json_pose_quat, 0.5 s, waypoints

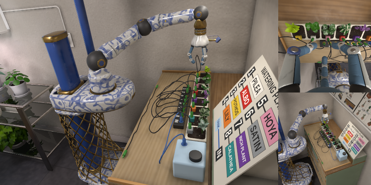R 593 185 220, 1 -2 -100, -50 -86 1, 47, tips 0 -32 147, 27 16 147, -27 16 147. Base. Camera 622 -910 661, -31 81 -50, 95 29 -11
{"arm": {"position": [0.593, 0.185, 0.220], "rotation": [0.010, 0.965, -0.260, 0.010], "gripper": 0.047, "thumb": [0.000, -0.032, 0.147], "index": [0.027, 0.016, 0.147], "middle": [-0.027, 0.016, 0.147]}, "base": [0.000, 0.000, 0.000]}

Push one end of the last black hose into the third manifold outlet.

{"arm": {"gripper": 0.036, "thumb": [0.000, -0.045, 0.147], "index": [0.013, 0.008, 0.146], "middle": [-0.013, 0.008, 0.146]}}
